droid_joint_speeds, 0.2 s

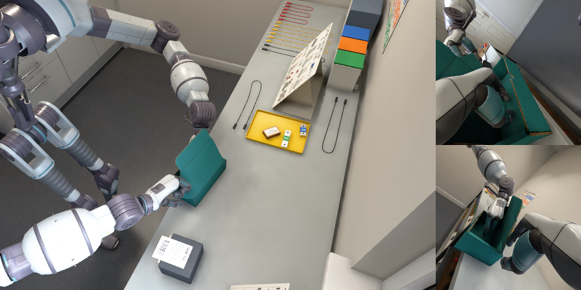R joints 69 54 -80 111 73 -16 -26, 630 -49 894, 35 33 -88, 26 87 42, 18, tips 21 30 153, 23 82 154, 9 54 93. L joints 57 49 -64 103 81 -46 -66, 625 120 803, 34 -6 -94, 12 99 -2, 12, tips 20 -36 153, 23 -81 154, 9 -56 80. Torso joints 522. Base. Camera 961 -497 1878, -24 57 -79, 93 37 -1

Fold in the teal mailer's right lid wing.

[-0.44, -0.29, 0.54, 0.04, -1.49, -0.28, 0.94, 0.83, 0.000, 0.000, 0.000, 0.000, 0.000, 0.000, 0.000, 0.000, 0.000, 0.01, 0.00, 0.01, -0.01, 0.02, 0.00, -0.02, 0.91, 0.000, 0.010, 0.001, -0.002, -0.007, 0.001, 0.000, 0.004, 0.017, -0.003, 0.000, 0.000, 0.00]
